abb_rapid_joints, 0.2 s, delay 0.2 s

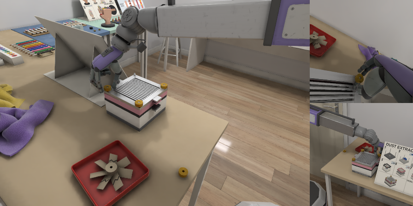R joints -1 81 243 35 -64 -70, 808 114 876, 0 0 -100, 51 86 0, 31, tips 15 25 122, 24 71 123, 6 70 123, -8 32 78, -18 32 71. Torso joints 695. Base. Camera 391 517 1216, 40 -71 -58, -85 -52 5
MoveAbsJ [-0.8,80.7,243.4,34.9,-64.1,-69.8], vmax, fine, tool0;
g_MoveTo 30.7;
Set_thumb [15.0,25.0,121.6];
Set_index [23.8,71.0,123.1];
Set_middle [6.1,70.5,122.9];
Set_ring [-8.3,31.5,77.9];
Set_little [-18.4,32.2,70.5];
Set_torso [694.6];
Set_base [0.0,0.0,0.0];

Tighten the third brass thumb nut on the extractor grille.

MoveAbsJ [-0.7,80.7,244.2,34.9,-64.4,-70.3], vmax, fine, tool0;
g_MoveTo 23.0;
Set_thumb [15.0,29.0,121.6];
Set_index [23.8,65.0,123.1];
Set_middle [6.1,65.5,122.9];
Set_ring [-8.4,31.0,77.1];
Set_little [-17.2,32.5,70.5];
